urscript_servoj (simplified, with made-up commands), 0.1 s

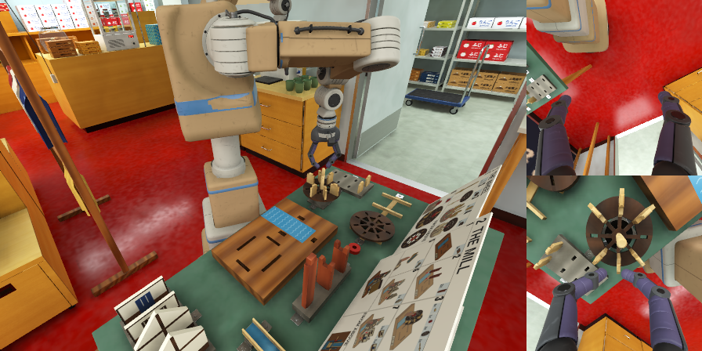R joints 90 12 -116 107 -65 -8 19, 318 -137 125, 1 0 -100, -96 29 -1, 21, tips 0 -19 145, 0 18 147. L joints 142 45 -126 124 -73 30 73, 318 317 363, 0 0 -100, -1 100 0, 126, tips 0 75 146, 0 -74 147. Torso joints 618. Base. Camera -70 -834 597, 20 81 -55, 96 -27 -4
right: servoj([1.5710, 0.2169, -2.0203, 1.8600, -1.1375, -0.1442, 0.3390])
right: rq_move(213)
right: set_thumb([0.000, -0.019, 0.145])
right: set_index([0.000, 0.018, 0.147])
left: servoj([2.4817, 0.7867, -2.2074, 2.1713, -1.2775, 0.5258, 1.2680])
left: rq_move(0)
left: set_thumb([0.000, 0.075, 0.146])
left: set_index([0.000, -0.074, 0.147])
set_torso([0.618])
set_base([0.000, 0.000, 0.0000])

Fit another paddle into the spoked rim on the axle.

right: servoj([1.5928, 0.2810, -1.9891, 1.7695, -1.1163, -0.1118, 0.3328])
right: set_thumb([0.000, -0.019, 0.146])
left: servoj([2.4809, 0.7850, -2.2071, 2.1700, -1.2771, 0.5260, 1.2682])
set_base([0.000, 0.000, 0.0002])
